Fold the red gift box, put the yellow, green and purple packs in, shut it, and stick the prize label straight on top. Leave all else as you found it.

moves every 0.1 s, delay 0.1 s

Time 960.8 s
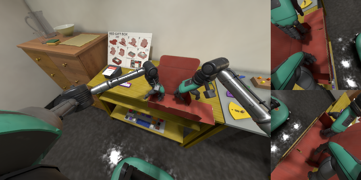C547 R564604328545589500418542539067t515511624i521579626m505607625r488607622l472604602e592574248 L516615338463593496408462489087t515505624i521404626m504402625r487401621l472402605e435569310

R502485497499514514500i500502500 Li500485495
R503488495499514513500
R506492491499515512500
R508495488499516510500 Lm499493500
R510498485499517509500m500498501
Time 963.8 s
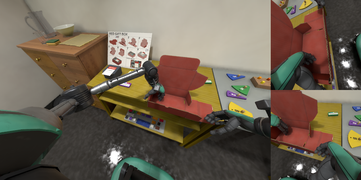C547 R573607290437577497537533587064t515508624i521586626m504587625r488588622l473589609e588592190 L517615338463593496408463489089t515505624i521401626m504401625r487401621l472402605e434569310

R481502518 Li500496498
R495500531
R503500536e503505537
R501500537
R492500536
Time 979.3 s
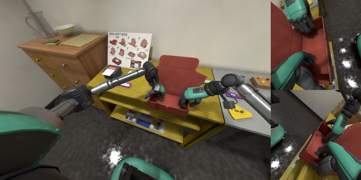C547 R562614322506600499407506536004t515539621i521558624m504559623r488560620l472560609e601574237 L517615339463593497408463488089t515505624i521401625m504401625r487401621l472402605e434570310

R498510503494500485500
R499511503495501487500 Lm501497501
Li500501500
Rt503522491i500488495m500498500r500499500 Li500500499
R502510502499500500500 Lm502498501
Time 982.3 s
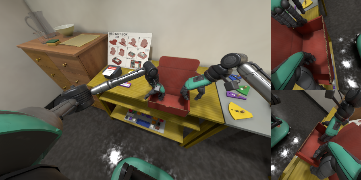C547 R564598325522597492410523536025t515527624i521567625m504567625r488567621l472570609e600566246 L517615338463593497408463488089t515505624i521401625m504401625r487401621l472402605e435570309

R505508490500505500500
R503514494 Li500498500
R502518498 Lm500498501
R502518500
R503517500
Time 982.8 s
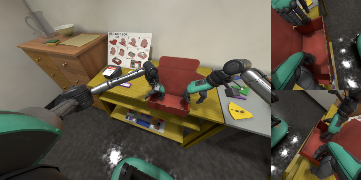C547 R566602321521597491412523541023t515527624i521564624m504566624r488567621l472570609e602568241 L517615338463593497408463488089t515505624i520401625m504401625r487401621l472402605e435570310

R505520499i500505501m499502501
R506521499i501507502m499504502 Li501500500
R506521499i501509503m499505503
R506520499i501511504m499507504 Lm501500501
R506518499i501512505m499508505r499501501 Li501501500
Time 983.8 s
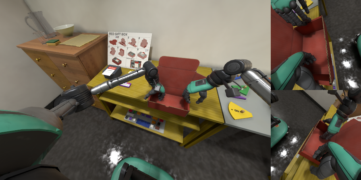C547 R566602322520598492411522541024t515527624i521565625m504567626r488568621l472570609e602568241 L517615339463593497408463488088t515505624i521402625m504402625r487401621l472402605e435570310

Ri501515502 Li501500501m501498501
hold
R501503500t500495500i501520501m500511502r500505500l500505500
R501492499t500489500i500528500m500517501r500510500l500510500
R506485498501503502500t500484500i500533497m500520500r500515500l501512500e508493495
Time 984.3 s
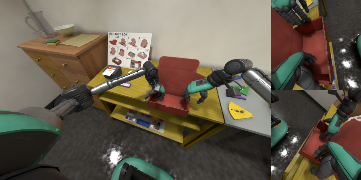C547 R566602321521597491412523541028t515526624i521568626m504570626r488569621l472571609e602568242 L517615339463593497408463488088t515505624i522402626m504402626r487401621l472402605e435570310

R516483497505507506500t500483500i499515497m500522497r500517500l501514500 Li500499500
R526488495507510510500t500482500i500504499m500513498r500516500l500514498
R530493494508512512500t500484500i500501501m500510499r500514500l500513497 Li499499499m500498500
R531495495509512512500t500489500m500503500r500510500 Li499499499
R531495495509512512500l500505498 Li499499499
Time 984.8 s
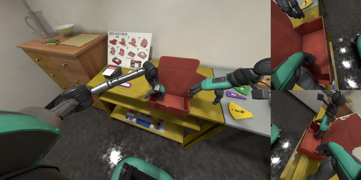C547 R575595319506600499416506555085t515498624i521598625m504598625r488595622l473595607e608566232 L517615338463593496408463488088t515505624i522402626m504402625r487401621l472402605e434569309

R531495495509512512500l499503499
R531495494509512512500 Li499500500
R531495497509512512500 L496510499i498500500
R530496502509511512500 Lm501498501
R527499514509510511500
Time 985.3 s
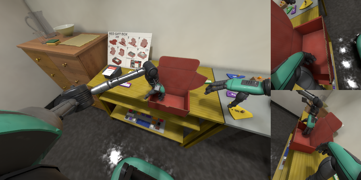C547 R590592317487598516431479569088t515495624i521599625m504598625r488599622l472599605e612567215 L517615338463593496408463488089t515505624i521401625m504402625r487401621l472402605e434570310

R524501529509507510500
R514503538509504509500
R501503538509502507500
R486504528508502505500
R475504514506502504500
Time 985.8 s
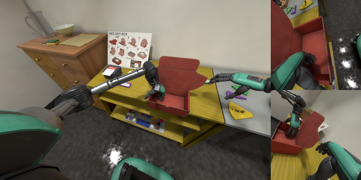C548 R596592332473591533442458570088t515495624i521599625m504598625r488599622l472599605e608572220 L517615338463593496408463488088t515505624i521402625m504402625r487401621l472402605e434569309

R473505498505503503500 Lm502497501
R477504484503505502500e502505469
R478504477502506502500
R476504476501507501500 Li498499500m502496501
R472504480501509501500i502504499
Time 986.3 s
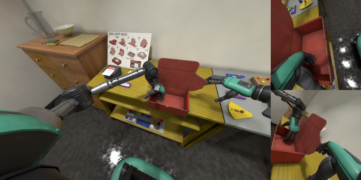C547 R585593327472587542451450571087t515495624i520595626m504598625r488599622l472599605e606576212 L517615338463593496408463488088t515505624i521402625m504403625r487401621l472402605e434570310

R468503486500511500500
R466502493499513499500i502504499 Li498499500m502496501
R466501499498513499500 Li498499500
R466501504498513499500i502504500
R468501509498513499500 Lm503496501
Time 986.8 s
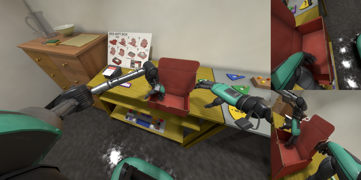C547 R571593322482587546467450580088t515495624i520598625m504598625r488599622l472599605e608575200 L517615338463593496408463488088t515505624i521402626m504402625r487401621l472402605e435570310

R474500510498512499500i503503500
R482500508498509500500
R493500502497504499500
R504499495496500498500i501501499 Lm502496500
R512498487493497498500 L496501498
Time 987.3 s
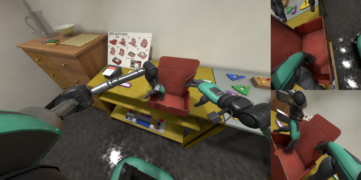C547 R563593324490589545479454586089t515495624i523600625m504598625r488599622l472599605e599585205 L517615338463593497408463488089t515505624i520401626m505402626r487401621l472402605e435569309

R517496481491496498500i499500500 L497484497
R514495476489497497500 L498467497e504485509
R506494472487500497500i499500500 L500455498i501501500m499501500
R494495470484503497500i499499500 L498457499499500500500m498503500
R486496472483506496500 L495463502500500498500i501501500
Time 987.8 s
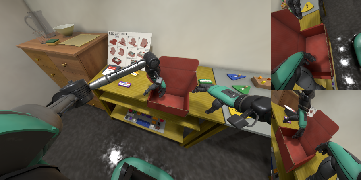C548 R568591314492595531474468591089t515495624i522600625m504598625r488599622l472599605e607575200 L516604337460592496409460488091t515505624i520401625m506398626r487401621l472402605e435565311

R480498480482507496500i499499500 L491469506500500494500i501500500m499502500
R475501492482508497500i500499500 L487475509501500488500
R471503505482508497500 L484480512502500483500
R468505515482508497500 L481485514502500482500
R468509520483508497500 L480487514502500482500
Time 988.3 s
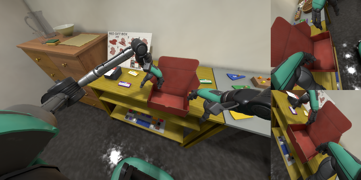C548 R557592306499600499486501599088t515495624i521598625m504598625r488599622l472599605e605578215 L511589341478597498403478488089t515505624i521402625m504401625r487401621l473401605e426562311

R471514521483508498500 L479488514502500482500
R477521520485507498500 L479488514502500482500
R484528518487505499500 L480488515502500482500
R490534516489504500500 L483486516502499482500
R494536513489503500500 L487485517501499483500
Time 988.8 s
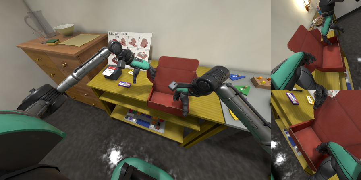C548 R546599314501597474498526597088t515495624i521598625m504598625r488599622l472599605e592581240 L503583347506600501401506488089t515505624i521402625m504401625r487401621l473401605e409563303

R496533510492503500500 L493482519498499485500
R498528505496502500500 L499480521492498487500
R499523501 L504477523487497489500
R500519498 L509475524485497490500
R500513498 L512473524485498490500
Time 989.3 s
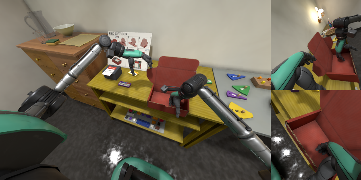C548 R543615318499593463501537593087t515495624i521598625m504598625r488599622l472599605e586583243 L501572358533594491407531482089t515505624i521402625m504401625r487401621l473401605e409564302

R500511497 L513473525485498490500
Rm501503500 L511480521488498492500
Ri500503500 L506490512
Ri500504500 L502498504498499499500
Ri501505499m501504500
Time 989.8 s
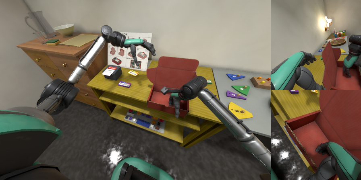C547 R543616319499594467501533594086t515495624i520595626m504596625r488599622l472599605e586584242 L507562366545586475412539474089t515505624i521402625m504401625r487401621l473401605e421562309

Ri501506499m500504500
R501510497i501506499 L504501501
Ri501507499m500504501 L520503496498501500500e508500503
L539504490496502499500e519502506
Ri502508498 L550506487494502498500e526504506
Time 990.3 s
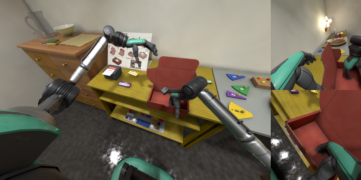C547 R543616319499594467502533594086t515495624i520596626m504598625r488599622l472599605e587584242 L509562365545585474412539473089t515505624i521402625m504401625r487401621l472401605e422562310

Rm500504500 L550506487494502498500
L542505488496502498500
Ri502509498m500505501 L533504490500502497500
L523505493507501495500
Ri502510498 L514505495514500494500
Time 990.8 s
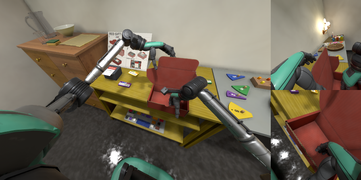C547 R543616319499594467502533594087t515495624i521596626m505598625r488599622l472599605e587584242 L532564358547582467412541475089t515505624i521402625m504401625r487401621l472401605e435564312

Ri502510497 L506504497518500493500
L501504498518500493500
Ri501510497m499505500 L500504499518500493500
Rm499506500 L499504499518500493500
L499504498518500493500
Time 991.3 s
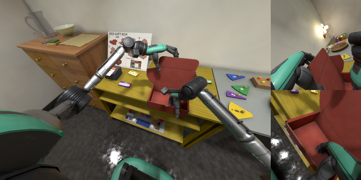C547 R543616319499594467502533594088t515495624i522599625m504598625r488599622l472599605e587584242 L535566357557582492418556490089t515505624i521402625m504401625r487401621l472401605e432571308

Ri501507498 L498504497518500493500
L498504496518501494500e488511488
L498504496518501494500e489511488
Ri501506498 L498504495517502493500
L497505494517502493500
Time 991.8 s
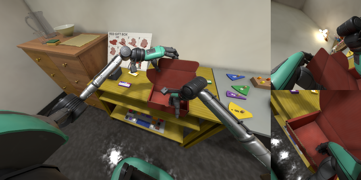C547 R543616319499594467501533594089t515495624i521600625m504598625r488599622l472599605e587584242 L534567355567573517426566510089t517505625i521400625m504401625r487401621l472401605e426577302

L497507494518502493500
L498509494518503493500t496499500
Ri500505499m499506501 L498511494518504493500t494499500i501503501
L498513495518504494500t492499500i502504501
Ri500504499 L498517495519505495500t491499499i502505501
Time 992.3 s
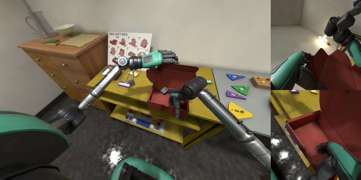C547 R543616319499594467501533594089t515495624i521600625m504599625r488599622l472599605e587584242 L533568352576556534435568533090t520505625i520398625m504401625r487401621l473401605e424585294

Ri501504499m500506501 L499522495518506495500t491500499i503506501
Ri501503500 L499527497513507497500
L500530499507506500500i502505501
L501531503500505503500t496502499i502505502
Ri500503499 L502528505494503504500t497503499
